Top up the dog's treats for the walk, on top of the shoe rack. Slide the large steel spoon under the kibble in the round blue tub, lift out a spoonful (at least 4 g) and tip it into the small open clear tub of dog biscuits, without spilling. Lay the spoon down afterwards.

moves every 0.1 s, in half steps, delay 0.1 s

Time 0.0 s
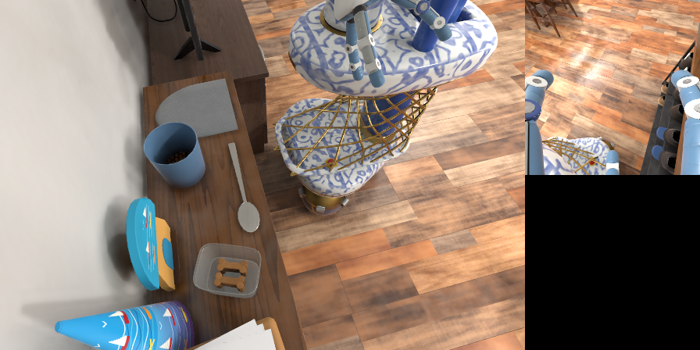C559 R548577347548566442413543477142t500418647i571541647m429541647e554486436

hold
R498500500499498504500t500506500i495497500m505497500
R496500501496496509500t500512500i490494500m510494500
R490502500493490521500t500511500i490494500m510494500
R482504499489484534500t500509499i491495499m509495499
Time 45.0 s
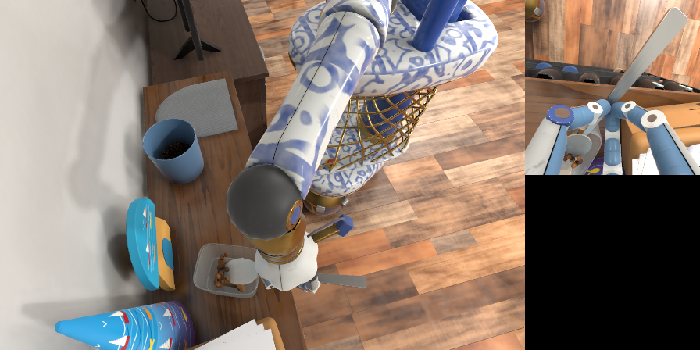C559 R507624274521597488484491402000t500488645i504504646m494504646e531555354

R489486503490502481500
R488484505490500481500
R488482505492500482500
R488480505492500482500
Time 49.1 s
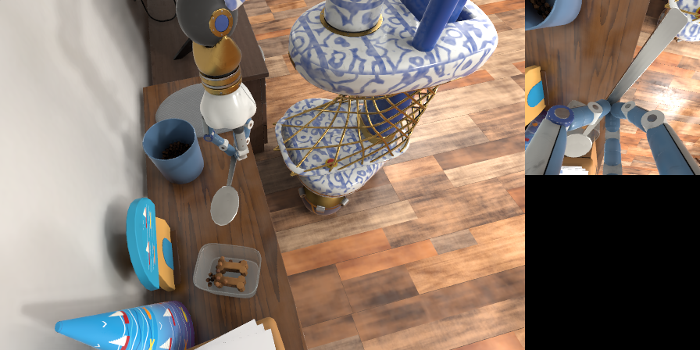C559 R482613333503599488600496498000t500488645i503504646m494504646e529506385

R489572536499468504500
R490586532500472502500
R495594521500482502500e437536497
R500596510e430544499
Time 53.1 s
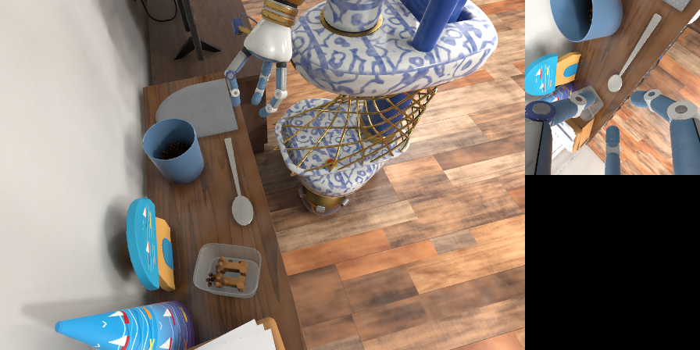C559 R490604354466584457590543513049t500467647i528516647m472517647e542488420

done
